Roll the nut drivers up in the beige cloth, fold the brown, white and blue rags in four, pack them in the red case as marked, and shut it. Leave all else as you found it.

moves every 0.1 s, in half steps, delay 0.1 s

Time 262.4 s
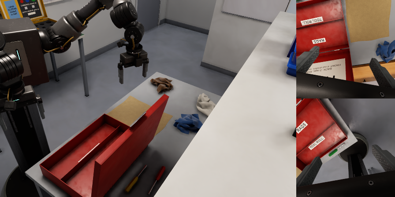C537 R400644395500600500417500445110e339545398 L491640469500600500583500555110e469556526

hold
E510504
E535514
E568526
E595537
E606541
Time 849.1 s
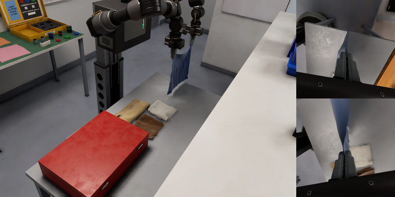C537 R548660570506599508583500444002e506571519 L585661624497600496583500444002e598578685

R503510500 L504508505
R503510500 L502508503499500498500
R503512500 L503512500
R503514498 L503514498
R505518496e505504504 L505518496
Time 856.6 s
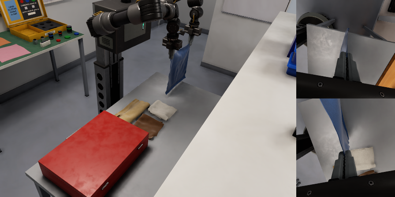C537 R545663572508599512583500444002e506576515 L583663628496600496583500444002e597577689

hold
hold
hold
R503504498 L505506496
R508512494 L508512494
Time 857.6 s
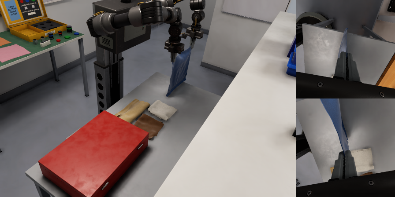C537 R549667570507599512583500444002e507579515 L586667625496600496583501444002e599579686

R520508487 L520508487
R524506485 L521506484e502498483
R524506482 L522504483
R524504482 L526504481
R526504481 L527504482
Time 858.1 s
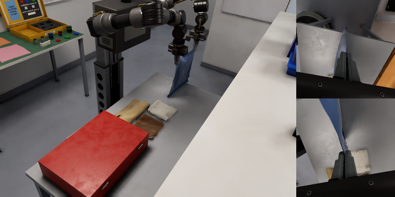C537 R555669566507599512583500444002e509581515 L592669621496600496583501444002e600580682

R527506482 L527506482
R528508481 L528506481
R530508480 L530510480
R532510479503500498500 L532512479
R533514478 L533514478
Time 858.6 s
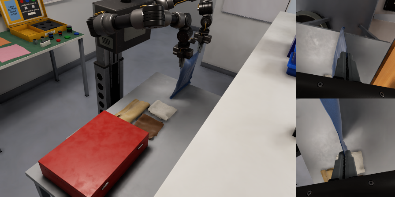C537 R562671561508599512583500444002e510583516 L599671616496600496583501444002e601582678

R534518475503502498500 L535516476
R535520476 L535518476
R535522476502500496500e508514504 L533522478e504508472
R535526476 L535526476
R535530476 L535532476
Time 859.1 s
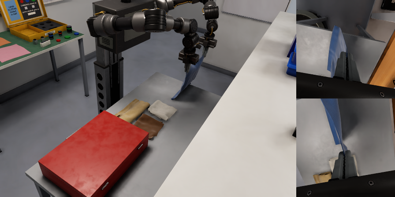C537 R571676555510599514583500444002e512588516 L608676610496600496583501444002e603585671

R536538475502500499500 L535538474
R538546474 L540544473
R540550473502500499500 L540550473
R538552474 L538552474
R536550475500502497500 L536550475
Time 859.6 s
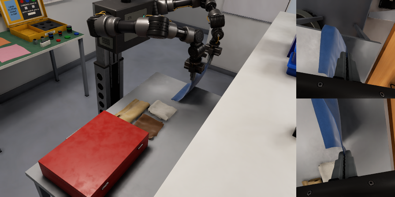C537 R581687548510598516583501444002e516596519 L618687603496600496583501444002e605591662

R535550476500502497500 L535550476
R532546479 L532546479e504542469
R527542482502500499500 L527542482e504542475
R520534487 L520534487
R514524489500500497500 L514526492
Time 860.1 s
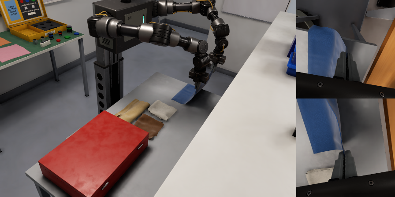C537 R589699543511598517583501444002e521607524 L626699598496600496583501444002e606602653

R506512495 L508512494
hold
R500500500
hold
hold
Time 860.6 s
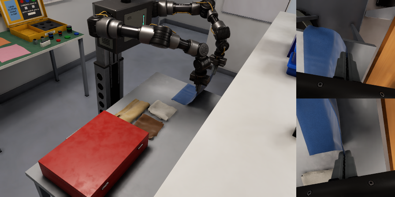C537 R590701542512598517583500444002e522611526 L628701597497600496583500444002e606605651

hold
hold
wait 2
R486502508 L486502508499500498500
R474506515497500500500 L472506516498498497500
R462510523494500499500 L460510523496500495500
